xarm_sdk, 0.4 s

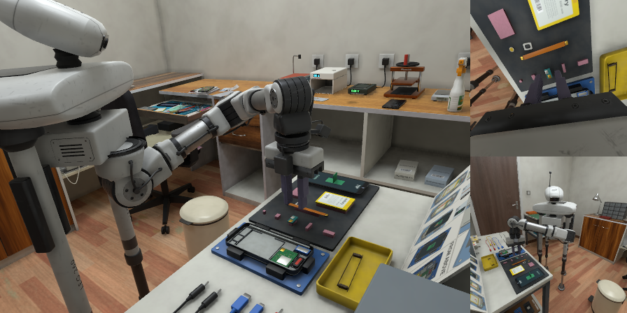R 658 -124 61, 2 -1 -100, 77 -64 2, 25. Base. Camera 601 -732 419, -9 92 -38, 99 7 -9
arm.set_servo_cartesian([657.5, -123.9, 60.7, 178.6, -0.1, 50.2])
arm.set_gripper_position(195)
base.move(0.0, 0.0, 0.0)

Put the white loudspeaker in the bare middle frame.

arm.set_servo_cartesian([673.6, -60.3, 46.7, 179.6, -0.1, 48.2])
base.move(-0.1, 0.1, 0.0)
